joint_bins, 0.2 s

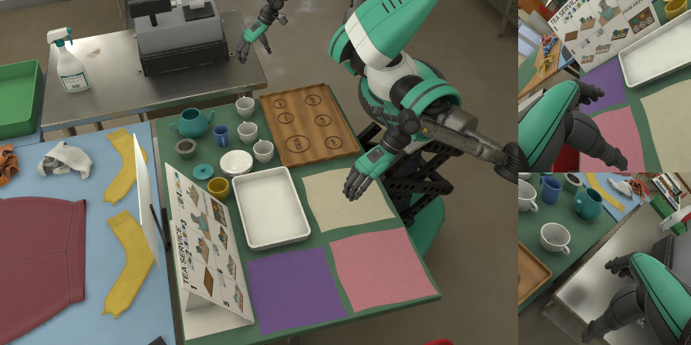R joints 64 141 -54 126 127 -41 -12, 360 -481 148, 0 0 -100, 100 0 0, 96, tips 15 -12 123, 21 106 124, 4 106 125, -13 107 122, -28 104 102. L joints 98 103 -49 135 94 -82 35, 401 330 213, 0 1 -100, -100 0 0, 96, tips 15 12 123, 21 -106 124, 4 -106 125, -13 -107 122, -28 -104 102. Torso joints 143. Base. Camera 995 1075 1282, -24 -64 -73, -90 43 -7

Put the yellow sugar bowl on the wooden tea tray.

129 128 127 128 128 128 127 255 128 128 128 128 128 128 128 128 128 128 128 128 128 128 128 128 128 128 128 128 128 128 255 128 128 128 128 128 128 128 128 128 128 128 128 128 128 128 128 144 116 128
